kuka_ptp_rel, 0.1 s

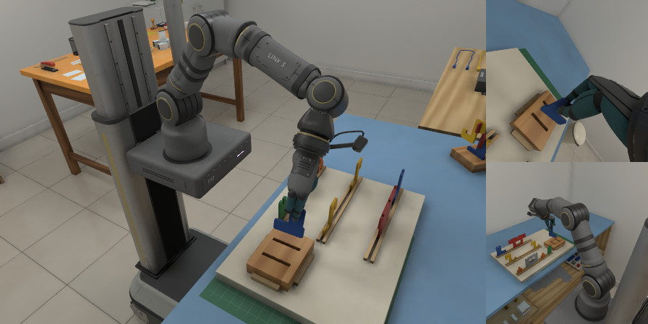R joints 9 31 -4 78 -40 70 84, 517 -209 144, -11 -4 -99, 8 -100 4, 0, tips 13 33 105, 14 46 106, 5 38 55. Torso joints 465. Base. Camera 707 -646 586, -47 68 -56, 84 54 -5

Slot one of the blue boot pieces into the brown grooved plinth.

PTP_REL {A1 0.68, A2 1.21, A3 -0.49, A4 -0.37, A5 -0.01, A6 -0.71, A7 0.13}
GRIP(0.2)
